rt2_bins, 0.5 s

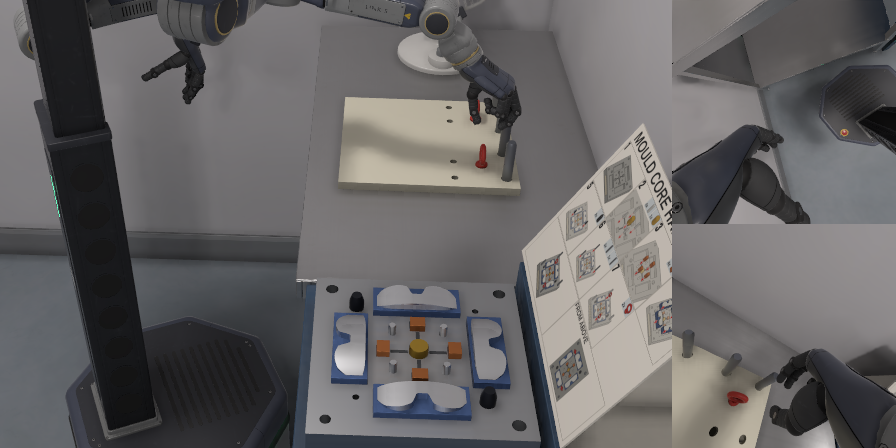R 625 -238 151, -1 -1 -100, 82 -57 0, 32, tips 15 24 124, 24 71 126, 7 70 125, -10 40 66, -21 39 59. L 116 258 63, -67 14 -73, -75 -9 66, 96, tips 15 12 123, 21 -106 124, 4 -106 125, -13 -107 122, -28 -104 102. Base. Camera -244 -1524 1087, 31 72 -62, 92 -39 1

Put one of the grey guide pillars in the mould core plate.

0 183 168 111 129 127 206 169 128 128 128 128 128 128 128 128 128 128 128 128 128 128 128 128 128 128 128 128 128 0 128 128 128 128 128 128 128 128 128 128 128 128 128 128 128 128 128 128
